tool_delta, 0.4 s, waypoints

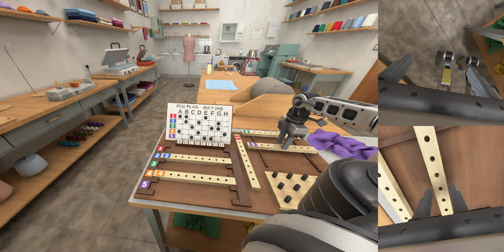R 431 385 443, 0 100 0, -12 0 -99, 36. L -357 255 14, 0 100 0, 81 0 59, 110. Base. Head -36 33. Camera 438, 0 55 84, 100 0 0

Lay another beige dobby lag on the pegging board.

R500500518500500499500 L500500499 B500500500
